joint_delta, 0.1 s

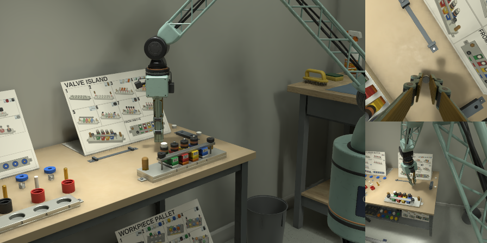R joints 84 37 97 -1 45 -6, 115 -799 62, -1 -2 -100, -98 -21 1, 21. Torso joints 21. Base. Camera 1758 -305 621, -93 -23 -28, -23 97 -2

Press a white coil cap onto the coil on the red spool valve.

R463472520502515500479 B500500500
